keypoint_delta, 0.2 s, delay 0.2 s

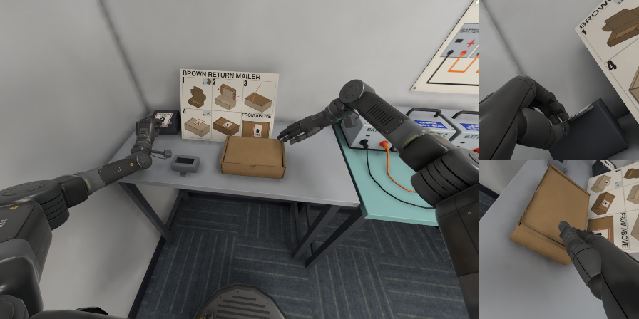R 251 456 497, 10 99 -3, -95 10 28, 28, tips 55 104 74, 27 141 100, 4 153 102, -18 145 98, -40 124 84. L -361 482 663, -3 47 88, 2 88 -47, 0, tips 15 -40 124, 21 -53 125, 4 -54 125, -13 -52 122, -28 -51 109. Base. Camera 562, 0 73 68, 100 0 0

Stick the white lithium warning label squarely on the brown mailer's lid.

R500500500504500500495501502t500500500i500503496m500500500r500500500l500501499 L502455496500501500500501500t501489496i500507498m500504499r501503499l500502500 B500500500
